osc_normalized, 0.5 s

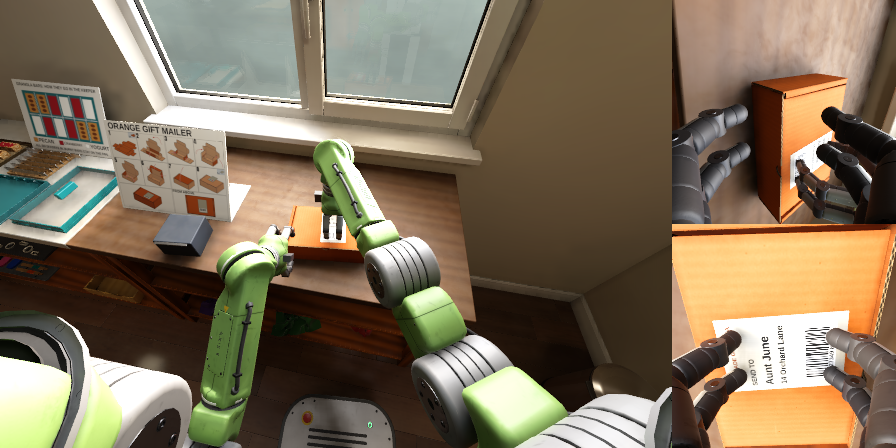R 601 57 88, 2 0 -100, -100 -1 -2, 69, tips 18 -43 147, 18 43 147, -18 43 147, -18 -42 146. L 476 179 128, 67 0 -74, 74 1 67, 60, tips 18 38 147, 18 -38 147, -18 -38 146, -18 38 147. Base. Head 5 51. Camera 105 7 705, 63 6 -78, 9 -100 0

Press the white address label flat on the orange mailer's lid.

[-0.053, -0.105, 0.256, 0.006, -0.188, -0.030, -0.42, 0.000, -0.056, -0.002, 0.000, 0.065, -0.001, 0.000, 0.064, -0.001, 0.000, -0.058, 0.001, 0.086, 0.104, 0.037, -0.006, 0.179, 0.029, -0.42, 0.000, 0.080, 0.000, 0.000, -0.078, 0.000, 0.000, -0.081, 0.000, 0.000, 0.081, 0.000, 0.000, 0.000, 0.000, 0.000, 0.000]
